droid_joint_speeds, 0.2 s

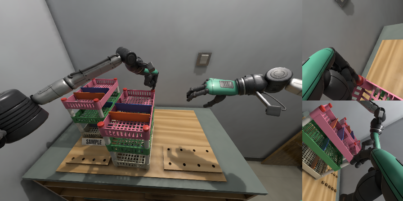R joints 41 95 -35 118 143 -43 -78, 433 -245 1197, 45 30 -84, 17 90 41, 70, tips 15 4 124, 23 89 125, 6 89 125, -10 41 66, -21 39 59. L joints 89 19 -72 78 75 -59 9, 583 -69 1198, 14 -12 -98, -65 74 -18, 0, tips 21 -45 80, 17 -48 124, 6 -43 75, -10 -41 66, -22 -39 60. Torso joints 364. Base. Camera 100 -9 1441, 83 -9 -56, -10 -99 0

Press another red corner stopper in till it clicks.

[-0.01, -0.05, 0.01, -0.04, -0.05, -0.02, 0.03, 0.27, 0.000, 0.000, 0.000, 0.000, 0.000, 0.000, 0.000, 0.000, 0.000, 0.000, 0.000, 0.000, 0.000, 0.000, 0.000, -0.02, 0.01, -0.16, -0.04, 0.03, 0.17, -0.01, 1.00, 0.000, 0.000, 0.000, 0.000, 0.000, 0.000, 0.000, 0.000, 0.000, 0.000, 0.000, 0.000, 0.000, 0.000, 0.000, 0.003, 0.000, 0.000, 0.00]
